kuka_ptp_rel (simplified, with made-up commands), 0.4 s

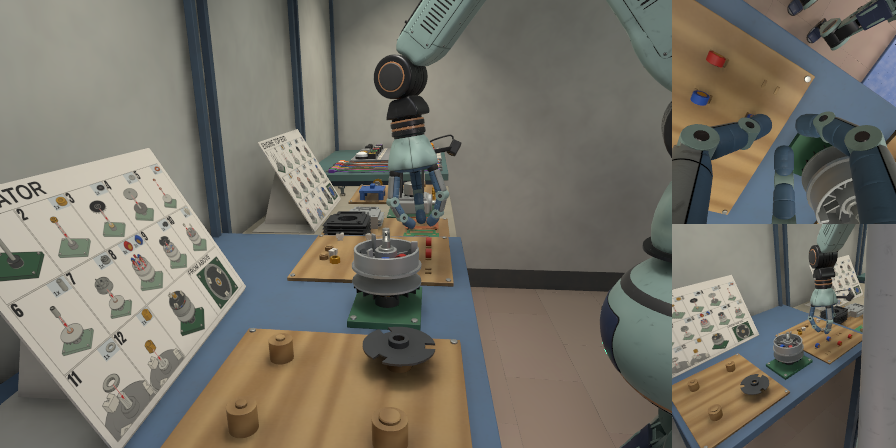R joints 2 18 115 2 49 -114, 382 -9 109, -16 3 -99, -33 94 9, 24, tips 0 -20 147, 17 10 146, -17 10 146. Torso joints 287. Base. Camera 97 789 342, 48 -83 -27, -87 -49 -4

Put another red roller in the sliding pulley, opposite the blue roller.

PTP_REL {A1 9.12, A2 3.99, A3 3.14, A4 1.06, A5 -13.90, A6 -9.20}
GRIP(24.8)
